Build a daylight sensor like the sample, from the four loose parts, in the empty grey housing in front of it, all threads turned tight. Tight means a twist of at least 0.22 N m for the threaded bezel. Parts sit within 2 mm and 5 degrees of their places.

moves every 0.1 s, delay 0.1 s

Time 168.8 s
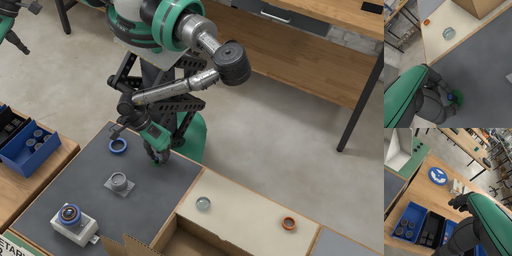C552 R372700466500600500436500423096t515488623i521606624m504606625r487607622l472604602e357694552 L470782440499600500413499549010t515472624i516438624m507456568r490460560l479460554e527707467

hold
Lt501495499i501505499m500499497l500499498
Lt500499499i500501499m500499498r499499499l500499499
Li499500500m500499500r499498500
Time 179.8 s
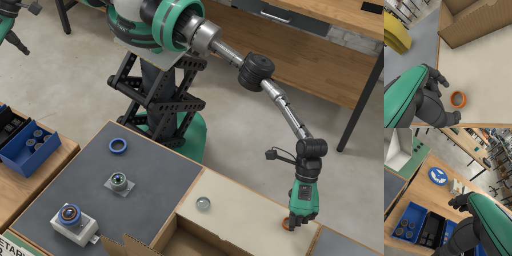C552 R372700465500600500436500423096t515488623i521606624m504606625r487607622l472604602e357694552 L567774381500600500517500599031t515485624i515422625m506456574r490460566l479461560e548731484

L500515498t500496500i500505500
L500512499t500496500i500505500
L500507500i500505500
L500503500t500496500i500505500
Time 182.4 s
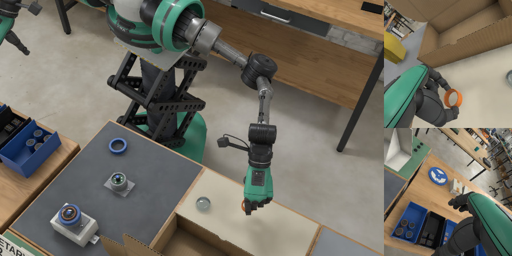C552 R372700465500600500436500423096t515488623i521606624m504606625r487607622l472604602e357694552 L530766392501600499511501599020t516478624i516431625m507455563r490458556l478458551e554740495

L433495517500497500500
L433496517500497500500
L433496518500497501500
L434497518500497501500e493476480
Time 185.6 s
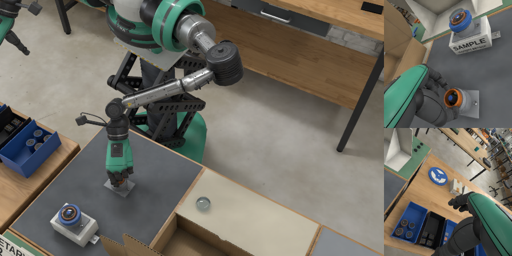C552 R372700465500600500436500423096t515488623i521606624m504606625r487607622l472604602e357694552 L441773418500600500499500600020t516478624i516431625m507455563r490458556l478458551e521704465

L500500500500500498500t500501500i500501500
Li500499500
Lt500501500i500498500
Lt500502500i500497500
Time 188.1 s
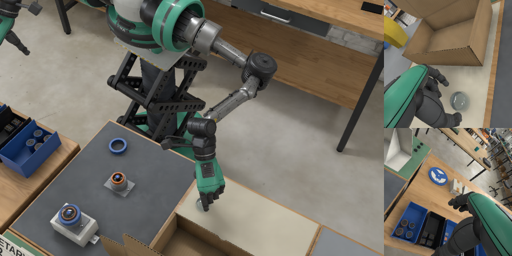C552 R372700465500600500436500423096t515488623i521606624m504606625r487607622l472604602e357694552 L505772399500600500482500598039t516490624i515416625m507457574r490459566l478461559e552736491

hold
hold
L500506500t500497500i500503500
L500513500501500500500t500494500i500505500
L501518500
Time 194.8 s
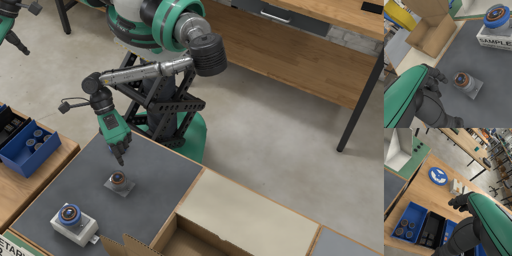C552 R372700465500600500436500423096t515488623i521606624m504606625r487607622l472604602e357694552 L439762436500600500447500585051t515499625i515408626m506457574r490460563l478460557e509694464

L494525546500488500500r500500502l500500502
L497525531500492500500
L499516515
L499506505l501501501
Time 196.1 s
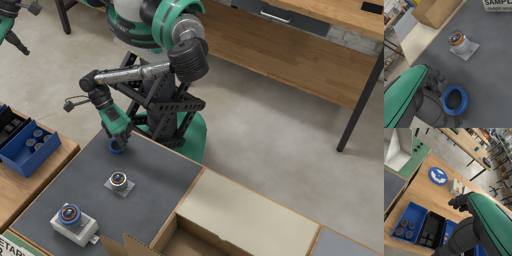C552 R372701465500600500436500423096t515488623i521606624m504606625r487607622l472604602e357694552 L436781455500600500435500576043t515493625i515413626m506457574r490460566l479461560e495697461

Lt500496500i500503500
Lt500496500
L500499501
Lt500497500i500503500
Lt500497500
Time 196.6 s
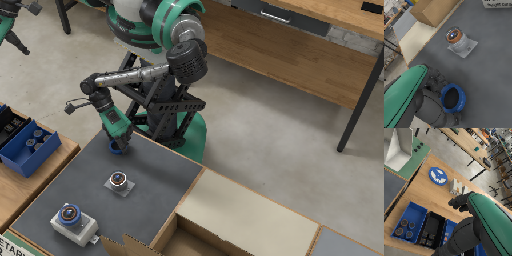C552 R372700465500600500436500423096t515488623i521606624m504606625r487607622l472604602e357694552 L436782455500600500435500576037t515489625i515415626m506457574r490460566l479461560e495697461

Lt500497500i500503500
Lt501500500i500501500
Lt501494499i501506499m500500498r500500499l500499498
Lt501489499i501512499m500500497r500500497l500500497
Lt500486499i501513499l501500497
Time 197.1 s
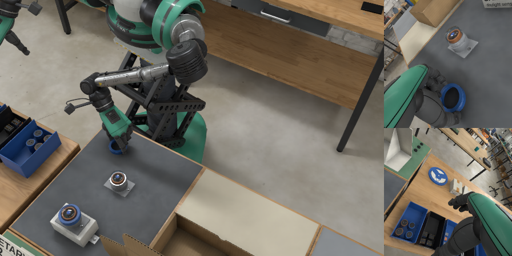C552 R372700465500600500436500423096t515488623i521606624m504606625r487607622l472604602e357694552 L436782455500600500435500576034t515487624i515418625m506457573r490460565l479461558e495697461

Lt500484498i501515498m500500497r500500497l501500497
Lm500500497r500500497
Lm500500497l500500498
L501492498m500500497r500500497l500500498
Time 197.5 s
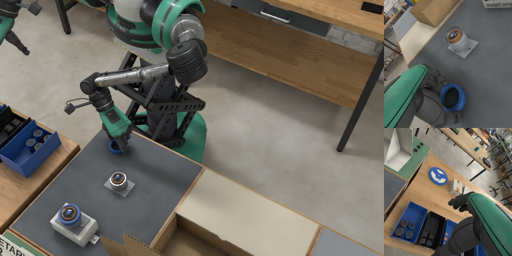C552 R372700465500600500436500423096t515488623i521606624m504606625r487607622l472604602e357694552 L436782455500600500435500576033t515486624i515418625m506457569r490460561l479461555e495697461

L501479495
L502465485m500500497r500500497l500499498e518492504
L504456472501500500500
L507456459m500500497r499499498l500499498
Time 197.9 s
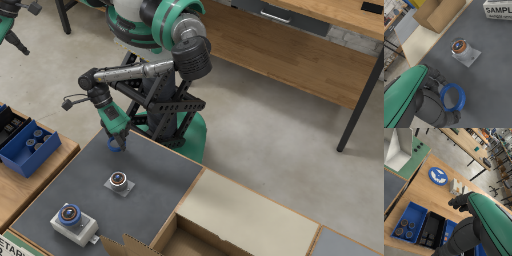C552 R372700465500600500436500423096t515488623i521606624m504606625r487607622l472604602e357694552 L437770449500600501435500576033t515486624i515418625m506457566r491460558l479460553e501694462

L508463450
L508478446
L507494447m500499499r500499499l500499499
L506509455
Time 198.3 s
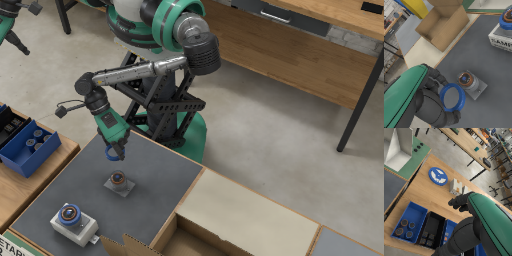C552 R372700465500600500436500423096t515488623i521606624m504606625r487607622l472604602e357694552 L439760428500600501435499576033t515486624i515418625m506456564r490459557l478459552e505693463

L504520467
L502520481m500499499r500498499
L501511492
L500503499
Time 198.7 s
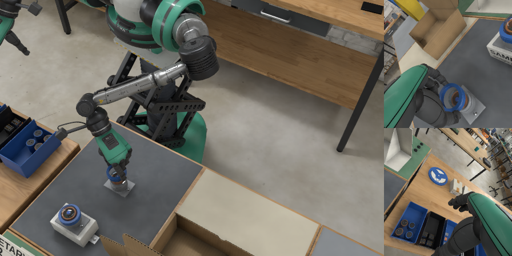C552 R372701465500600500436500423096t515488623i521606624m504606625r487607622l472604602e357694552 L440766418500600501435499576034t515486624i515418625m506455563r490457556l478459551e503696462

hold
hold
hold
L500502500
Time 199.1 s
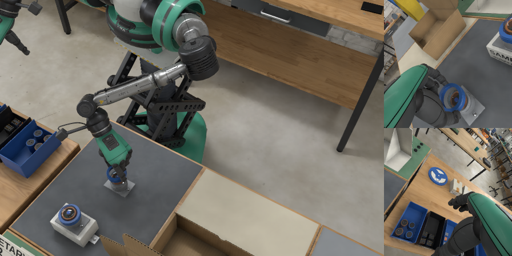C552 R372700465500600500436500423096t515488623i521606624m504606625r487607622l472604602e357694552 L440767418500600501435499576034t515486624i515418625m506455563r490457556l478459551e503696462

L499503501499500501500
L499504501
L500505501
L501506500
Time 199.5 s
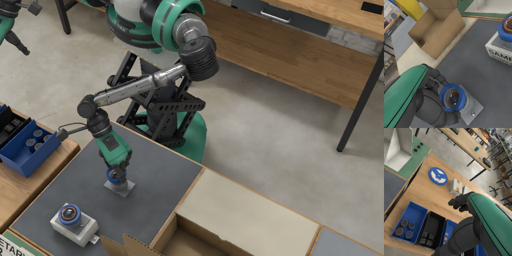C552 R372700465500600500436500423096t515488623i521606624m504606625r487607622l472604602e357694552 L440768418499600500435500576034t515486624i515418625m506455563r490457556l478459551e503696462

L500505500
L500505500
L500505500e500506498
L500505500
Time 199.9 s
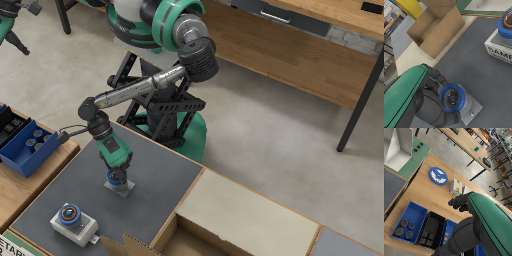C552 R372700465500600500436500423096t515488623i521606624m504606625r487607622l472604602e357694552 L440771418499600500435500576034t515486624i515418625m506455563r490457556l478459551e503697461

L500505500
L500505500
L500505500
L500505500
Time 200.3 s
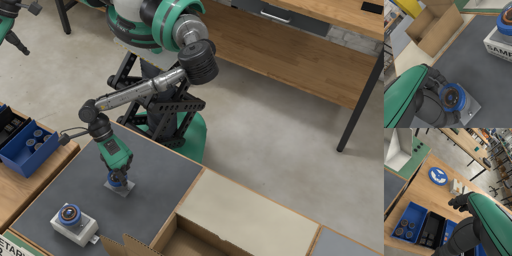C552 R372700465500600500436500423096t515488623i521606624m504606625r487607622l472604602e357694552 L440773418499600500435499576034t515486624i515418625m506455563r490457556l478459551e503699461

L500504500
L500503501
hold
hold
L500500500501514499500t501484498i502517499
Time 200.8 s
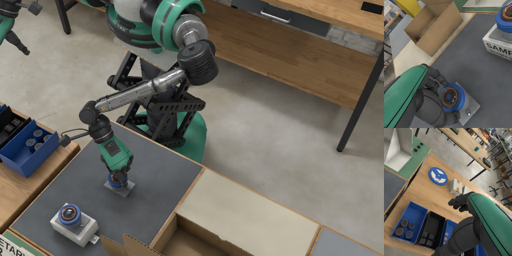C552 R373700465500600500436500423096t515488623i521606624m504606625r487607622l472604602e357694552 L440774418499600500435499576034t514485624i515418625m506455563r490457556l478459551e503699461

L500500500501529498500t501483497i502518498
L501500500501545499500i502519498
L501501500501555500500t502482497
L501501500501561500500
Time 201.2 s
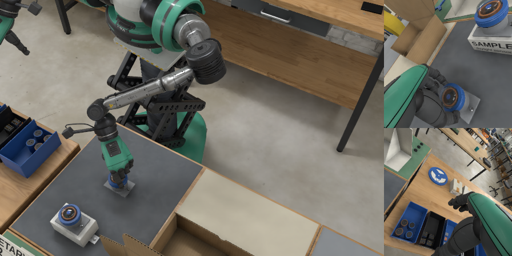C552 R372700465500600500436500423096t515488623i521606624m504606625r487607622l472604602e357694552 L440774418501600501475499597034t514486624i515418625m506455563r490457556l478459551e517701464

L501501500500561500500
L501501500500555501500
L500501500501548501500e523509513
L500501500501545500500
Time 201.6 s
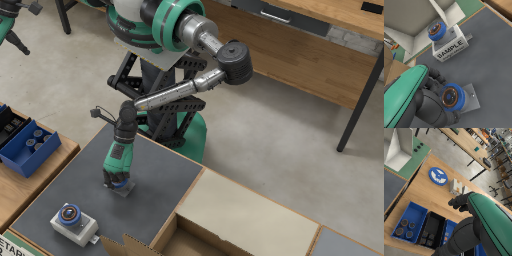C552 R373700465500600500436500423096t515488623i521606624m504606625r487607622l472604602e357694552 L440774418501600500552499585034t515485624i514418625m506455563r490457556l478459551e532708470

L500501500501543500500
L501501500501542501500
L501501500502541500500
L501501500501543500500
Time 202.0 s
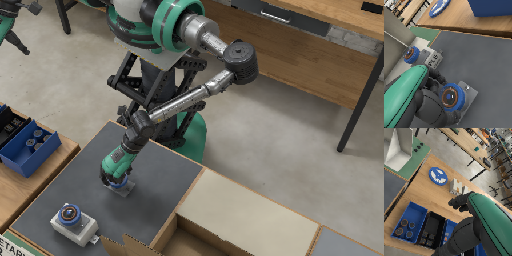C552 R373700465500600500436500423096t515488623i521606624m504606625r487607622l472604602e357694552 L441773418501600500588499548034t515485624i514418625m506455563r490457556l478459551e533709471

L501500500501545500500
L501500500501547500500
L501500499501553499500t499483497
L501499500500560500500
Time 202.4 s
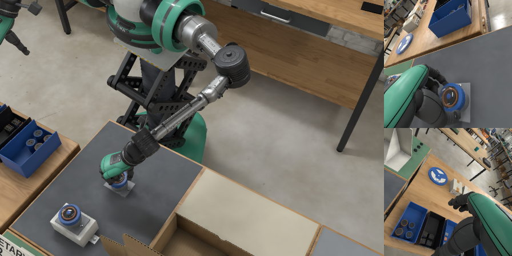C552 R372700465500600500436500423096t515488623i521606624m504606625r487607622l472604602e357694552 L441774417500600500598500481034t515485624i514418625m506455563r490457556l478459551e521708464

L501499500498563502500
L501499501495562506500
L503500501493558511500
L504500501494554515500
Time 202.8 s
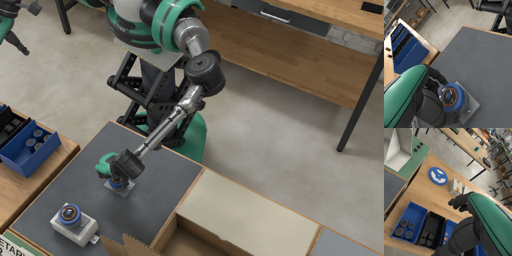C552 R372701465500600500436500423096t515488623i521606624m504606625r487607622l472604602e357694552 L440774417495600497559501419033t514485624i515418625m506455563r490457556l478459551e506709459

L503500500497551514500e464500496
L502499499499544510500t502483498e460494499
L500498499499527505500
L500498500
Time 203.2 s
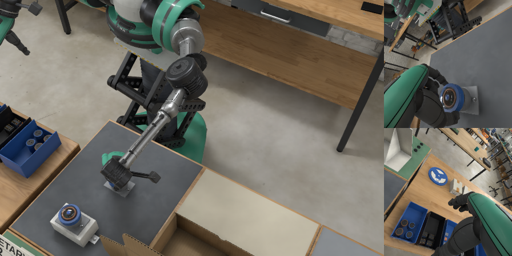C552 R372701465500600500436500423096t515488623i521606624m504606625r487607622l472604602e357694552 L441774417473596505487501401034t514486624i514419625m506455563r490457556l478459551e491709458

hold
hold
Li502517498
L501499501500499500500t500491499i501508499
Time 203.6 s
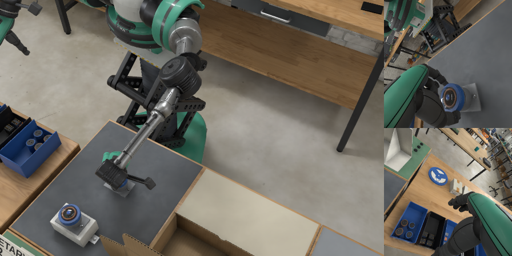C552 R373700465500600500436500423096t515488623i521606624m504606625r487607622l472604602e357694552 L441774417473596505484501401034t515486624i515419625m506455563r490457556l478459551e490710458

L501499502499497500500t500501500i500499500
L501499502499490499500t500501500
L501499502500482497500t500501500i500498500
L499498501501470493500t501501500i500498500
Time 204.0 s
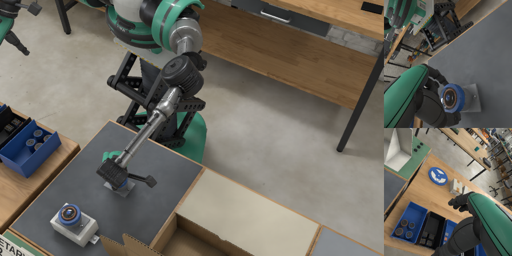C552 R372701465500600500436500423096t515488623i521606624m504606625r487607622l472604602e357694552 L441774417474597502493500400037t514488624i515417625m506455563r490457556l478459551e494708458

L498498501502459488500t501502500i500497500
L496498500505449485500t501503500i500497500
L496499500507443485500t500503500i500499500m500501504r500501504l500500502
L498499499507440491500m500502507l500501503e535487510
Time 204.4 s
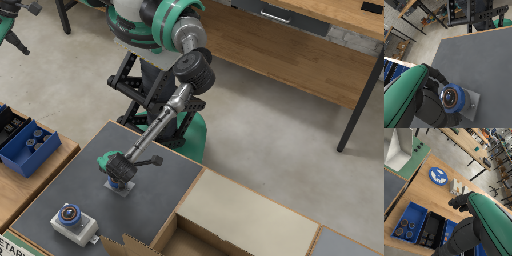C552 R372700465500600500436500423096t515488623i521606624m504606625r487607622l472604602e357694552 L441774417490599496541500409040t515490624i515415625m506455563r490457556l478459551e501706459

L500499500504438497500m500501508r500502507l501502506
L500499501501437500500m500501507
L499500501499437501500m500500505r500500503l500500503
L498499501499441501500r500500502l500500502e527473523
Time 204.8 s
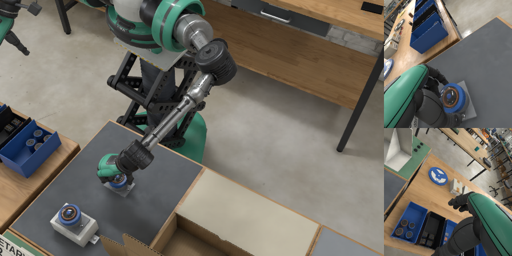C552 R372701465500600500436500423096t515488623i521606624m504606625r487607622l472604602e357694552 L441774417502600500596498471042t515492624i515415625m506457571r490459562l479461556e518701464

L497499502499445502500r500500502l500500502
L498498501499456501500e478443519
L500498500498472501500r500500502
L502499499499484500500r500501501
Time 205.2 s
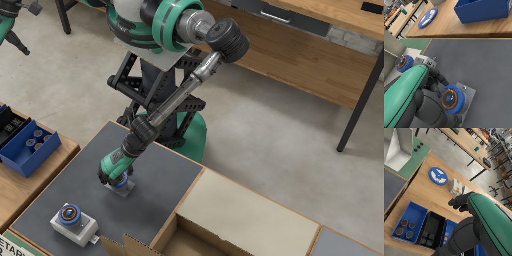C552 R372700465500600500436500423096t515488623i521606624m504606625r487607622l472604602e357694552 L440774418500600501590500544042t515492624i515415625m506457574r490459565l478461559e521685472

L502500499499488500500
L501499499500488499500e476479507
L500499500500488499500
L500499500499488500500e475483508
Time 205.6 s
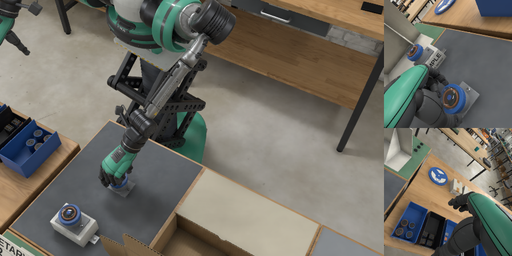C552 R373700465500600500436500423096t515488623i521606624m504606625r487607622l472604602e357694552 L441774418500600501577499564042t515492624i515415625m506457574r490460566l479461559e509673477

L500499501499488500500e480487507
L500500501500488500500e491494503
L500499499500488500500e497498501
L500500499500486500500e497499500
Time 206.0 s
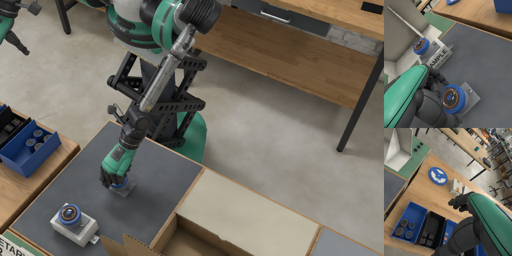C552 R372700465500600500436500423096t515488623i521606624m504606625r487607622l472604602e357694552 L440774418500600500567500574042t515492624i515415625m506457574r490460566l479461559e504669479

L500499500499480500500e500501499
L499499500499473500500e507507494
L499499500499470501500e511514490
L500500499499468501500e509518487
